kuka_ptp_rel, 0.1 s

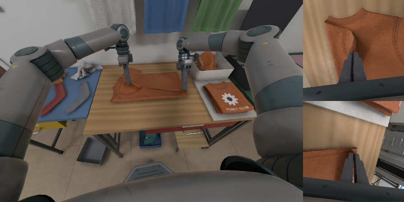R joints 96 32 -119 67 -52 103 -58, 572 -302 44, -66 4 -75, -75 5 66, 5. L joints 89 13 -88 68 98 -99 -37, 660 46 79, -22 2 -97, 97 -6 -22, 4. Torso joints 597. Base. Camera 131 -13 535, 60 -10 -79, -17 -99 0

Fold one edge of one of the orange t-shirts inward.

R: PTP_REL {A1 -1.23, A2 -1.21, A3 -0.09, A4 -3.02, A5 0.51, A6 1.93, A7 -1.36}
R: GRIP(6.5)
L: PTP_REL {A1 -0.85, A2 -1.77, A3 -0.24, A4 -4.48, A5 0.26, A6 -1.15, A7 -2.57}
L: GRIP(0.0)
